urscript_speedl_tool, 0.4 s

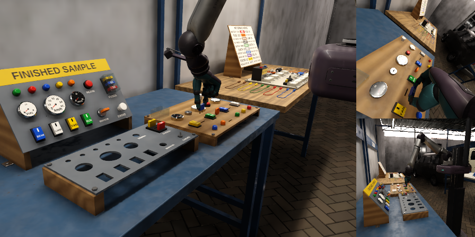R 92 268 921, -1 100 0, 58 0 82, 13, tips 15 26 124, 15 65 125, 7 44 63, -10 41 57, -22 41 52. Base. Camera 335, 1 33 94, 100 -4 0

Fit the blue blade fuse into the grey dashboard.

speedl(in_tool([0.061, -0.220, -0.027, 0.00, 0.00, 0.00]), a=5)
rq_move(255)
set_thumb([0.000, 0.000, 0.000])
set_index([0.000, 0.000, 0.000])
set_middle([0.000, 0.000, 0.000])
set_ring([-0.002, 0.003, -0.002])
set_little([-0.001, 0.003, -0.003])
set_base([0.000, 0.000, 0.000])
